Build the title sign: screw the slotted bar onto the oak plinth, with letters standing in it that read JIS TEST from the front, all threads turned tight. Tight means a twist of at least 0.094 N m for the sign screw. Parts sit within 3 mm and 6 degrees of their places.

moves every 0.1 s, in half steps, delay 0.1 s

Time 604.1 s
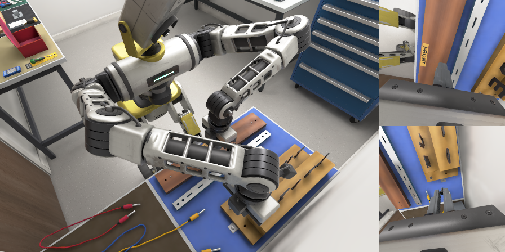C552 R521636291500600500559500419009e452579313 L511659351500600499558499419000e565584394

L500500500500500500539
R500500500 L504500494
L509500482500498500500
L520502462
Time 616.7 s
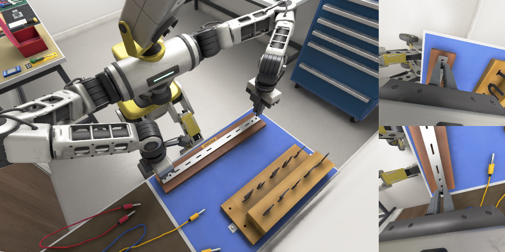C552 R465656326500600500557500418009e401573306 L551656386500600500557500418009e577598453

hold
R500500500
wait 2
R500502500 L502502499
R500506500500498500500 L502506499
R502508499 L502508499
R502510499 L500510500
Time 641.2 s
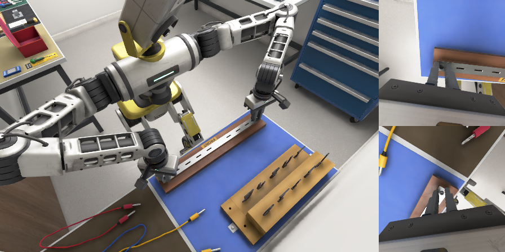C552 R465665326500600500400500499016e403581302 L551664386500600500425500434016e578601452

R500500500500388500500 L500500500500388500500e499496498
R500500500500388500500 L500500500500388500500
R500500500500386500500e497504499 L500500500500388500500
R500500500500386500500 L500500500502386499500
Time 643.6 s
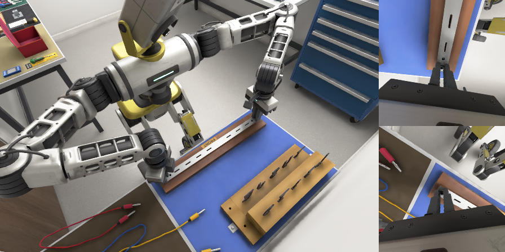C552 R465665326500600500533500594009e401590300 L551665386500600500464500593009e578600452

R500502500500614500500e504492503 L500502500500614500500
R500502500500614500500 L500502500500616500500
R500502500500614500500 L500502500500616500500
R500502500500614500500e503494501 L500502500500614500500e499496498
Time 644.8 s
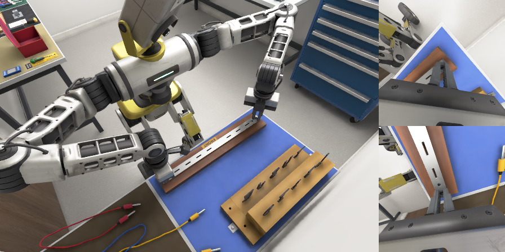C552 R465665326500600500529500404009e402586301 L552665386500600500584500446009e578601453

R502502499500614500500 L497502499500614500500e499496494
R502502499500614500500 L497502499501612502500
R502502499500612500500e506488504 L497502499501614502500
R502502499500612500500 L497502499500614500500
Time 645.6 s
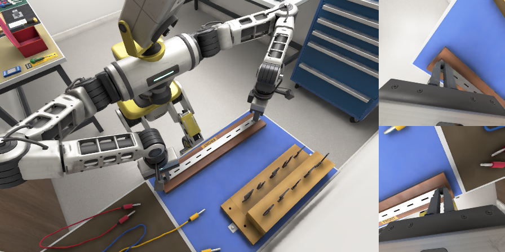C552 R465665326500600500402500481009e403583302 L552665386500600500437500422009e578601452

R500502500500614500500 L498502501500614500500e499494498
R500502500500614500500 L498502501500614500500
R500502500500606500500 L498502501500606500500
R500502500500566500500 L498502501500566500500
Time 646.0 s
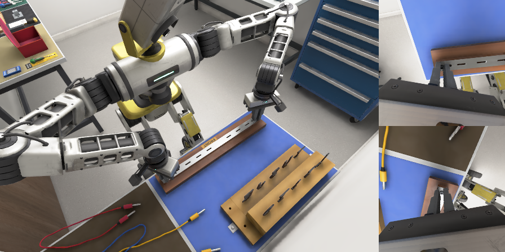C552 R465665326500600500419500558009e403581302 L552665386500600500400500493009e578600452

R500502500500526500500 L500502500500524500500
hold
hold
R500500500500454500510 L500502500500454500510
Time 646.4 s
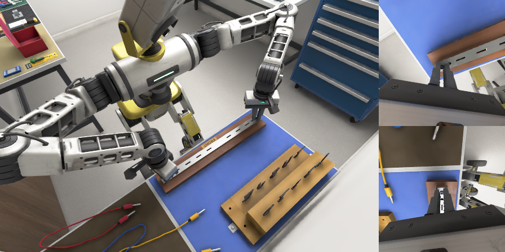C552 R465665326500600500426500567009e404580302 L552665386500600500400500503009e578601452

R500500500500406500507e499504498 L500500500500408500507
R500500500500388500500 L500500500500388500500
R502498499500388500500 L500500500500386500500
R499498498500388500500 L500498500502386499500e500494496
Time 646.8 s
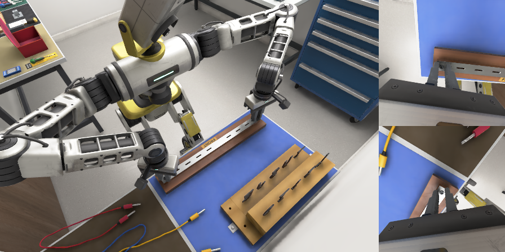C552 R465665326500600500400500509016e403581302 L552665386500600500418500443016e578601452

R499500498500386500500e497504499 L500498500500388500500
R500500500500386500500 L500500500500388500500
R502500499500388500500 L500502500500388500500
R500500500500388500500 L500500500500388500500
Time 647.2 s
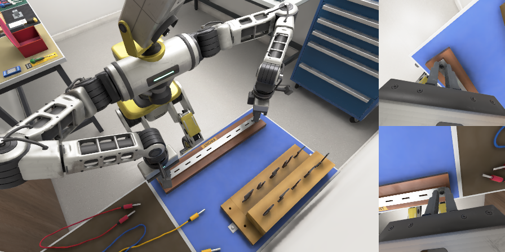C552 R465665326500600500434500425016e402584301 L552665386500600500498500400016e578600452

R500500500500388500500e497504499 L500500500500386500500e500496500
R498500501500388500500 L500500500500386500500
R500500500500386500500 L500500500500388500500
R500500500500386500500e499506498 L500500500503388501500
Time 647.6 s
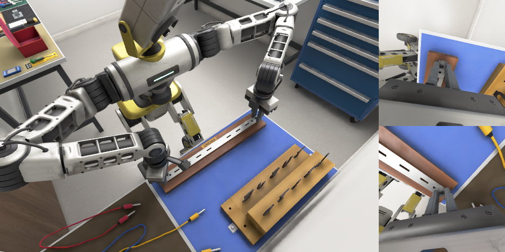C552 R465664326500600500512500401016e402586301 L551664386500600500573500432016e578600453

R500500500500388500500 L500500500500388500500
R500502500500388500500 L500500500500388500500
R500502500500388500500e499506498 L500500500500386500500e497496499
R500500500500388500500 L500500500500386500500
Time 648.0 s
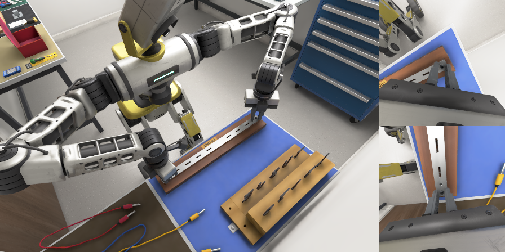C552 R465665326500600500582500442016e401587300 L552665386500600500600500509016e578600452

R500498500500386500500 L500500500500388500500
R500500500501386502500e499504498 L500500500500388500500
R500500500501388502500 L500500500500388500500
R500500500500388500500 L500500500500388500500e499496498
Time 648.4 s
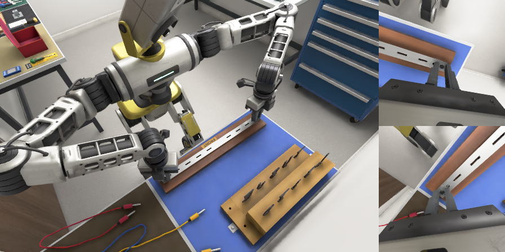C552 R465664326500600500597500522016e401588300 L552664386500600500560500580016e578601452

R500500500500388500500 L500500500500386500500
R500502500500388500500e502502499 L500500500500386500500
R500504500500388500500 L500504500500388500500
R500502500500386500500 L500504500500388500500
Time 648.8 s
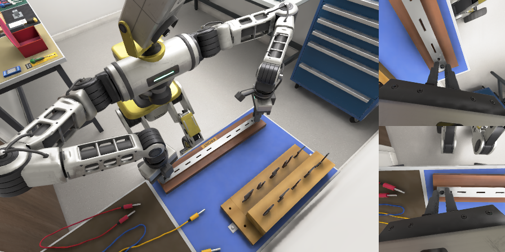C552 R465665326500600500549500587016e401590300 L551665386500600500481500598016e578600452

R500502500501402502484 L500502500500402500484
R500502500500480500500e503498501 L500502500500480500500
R500502500500564500500 L500502500500564500500e499494498
R500502500500604500500 L500502500500606500500
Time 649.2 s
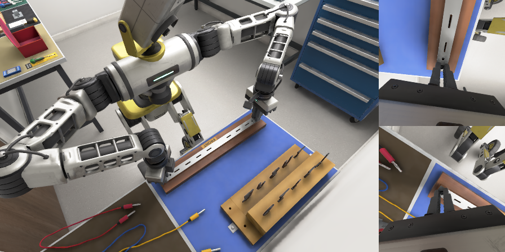C552 R465665326500600500532500595009e401590300 L551665386500600500464500593009e578600452

R500502500500614500500 L500502500500614500500
R502502499500616500500e503492501 L500502500500614500500
R502502499500614500500 L502502499500614500500
R502502499500614500500 L500502500500614500500
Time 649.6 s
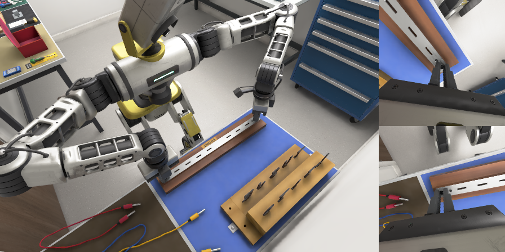C552 R465665326500600500588500548009e401589300 L551665386500600500535500594009e578600452

R500502500500614500500e503494501 L500502500500614500500e497496499
R500502500500614500500 L499502498500614500500
R500502500500612500500 L499502498500614500500
R502502499500612500500e505492502 L499502498500612500500
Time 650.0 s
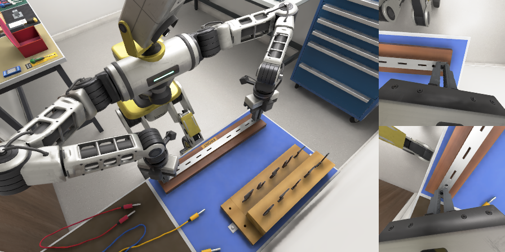C552 R465665326500600500591500458009e401588300 L552665386500600500597500526009e578600453

R502502499500614500500 L499502498500614500500
R500502500500614500500 L499502498501614502500
R500502500500614500500e504492503 L497502499500614500500e501496497
R500502500500614500500 L497502499500614500500
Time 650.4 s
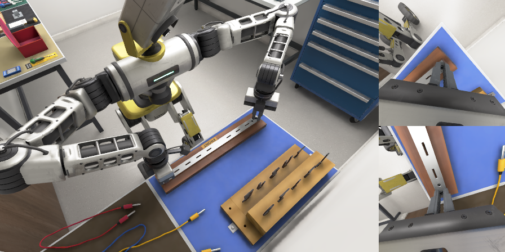C552 R465665326500600500529500404009e402586301 L552665386500600500584500446009e578600453

R500502500500612500500 L497502499501614502500
R500502500500612500500e505492502 L497502499500614500500
R500502500500614500500 L496502500500614500500
R500502500500614500500 L496502500501614502500
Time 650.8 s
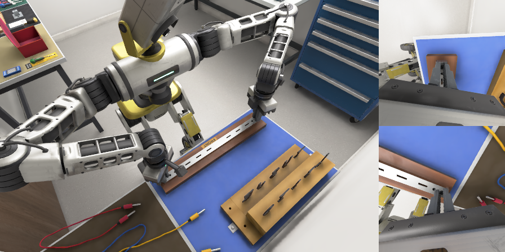C552 R465665326500600500448500415009e402585301 L552665386500600500516500401009e578601452

R502502499500612500500e505492502 L496502502501614502500e499496498
R502502499500614500500 L498502501500614500500
R502502499500614500500 L498502501500612500500
R500502500500614500500e506490504 L498502501500612500500
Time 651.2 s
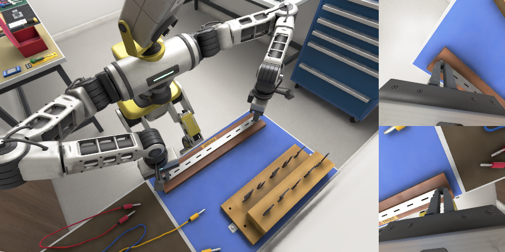C552 R465665326500600500402500481009e402584301 L552665386500600500437500422009e578600452

R500502500500614500500 L498502501500614500500
R500502500500614500500 L498502501500616500500
R502502499500604500500e506490504 L498502501500606500500e499496498
R502502499500566500500 L498502501500566500500
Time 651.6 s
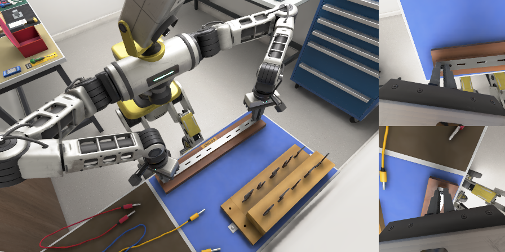C552 R465665326500600500419500559009e403581302 L552665386500600500400500493009e578601452

R502502499500524500500 L500502500500524500500
hold
R502502499500502500500
hold
hold
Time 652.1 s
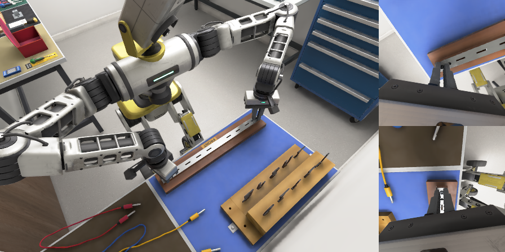C552 R465665326500600500426500567009e403581302 L552665386500600500400500503009e578600452

R502500499500454500510 L500502500500454500510
R502500499500406500507 L500500500500408500507
R500498500500388500500e496508497 L501498502500388500500
R500496500500388500500 L500498500500386500500
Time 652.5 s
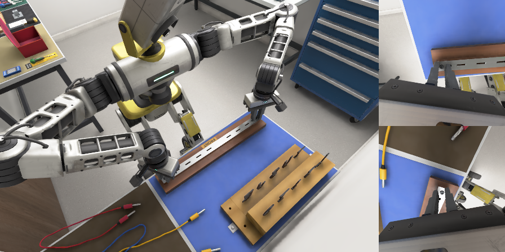C552 R465665326500600500402500519016e403582302 L552665386500600500413500451016e578601453

R500496500500388500500 L500498500500388500500
R500498500500388500500e497506499 L500498500500388500500e499494498
R500500500500388500500 L500498500500388500500
R500500500500386500500 L500498500500388500500
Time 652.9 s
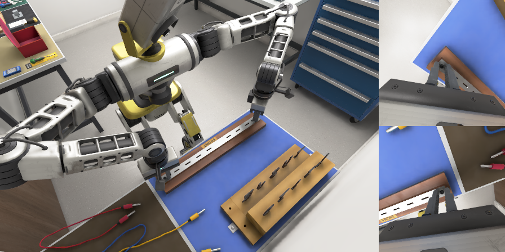C552 R465664326500600500414500449016e402584301 L552664386500600500467500405016e578600453

R500500500500386500500e496508497 L500500500503386501500
R500500500500388500500 L500500500500386500500
R500500500500388500500e499504498 L500500500500388500500e497496499
R500500500500388500500 L500500500500388500500
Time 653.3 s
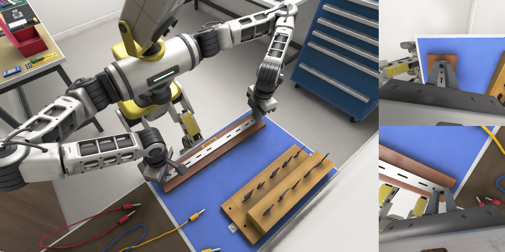C552 R465664326500600500491500400016e402586301 L552664386500600500557500418016e578600453

R500500500500388500500 L499500498500388500500
R500502500500386500500e497506499 L500502500500388500500
R500500500500386500500 L500500500500386500500e499496498
R500500500500388500500 L500500500500386500500
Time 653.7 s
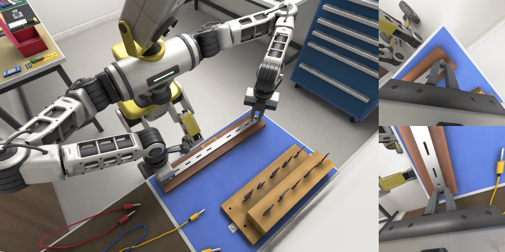C552 R465664326500600500560500420016e401587301 L552664386500600500597500477016e578600453

R500500500500388500500 L500500500500388500500
R500500500501388502500 L500500500500388500500
R500500500501388502500e500504500 L500500500500388500500e502496499
R500502500500388500500 L500500500500388500500
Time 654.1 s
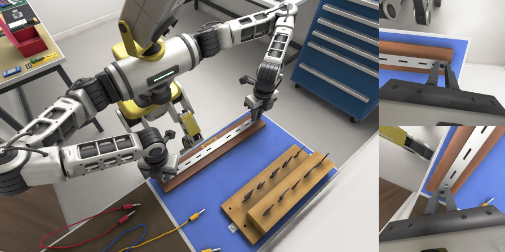C552 R465664326500600500600500501016e401589300 L552664386500600500576500566016e578600452

R500500500500386500500 L500500500500386500500
R500500500500386500500e497500499 L500500500501386502500
R500500500500388500500 L500500500500388500500
R500500500500388500500 L500500500500388500500
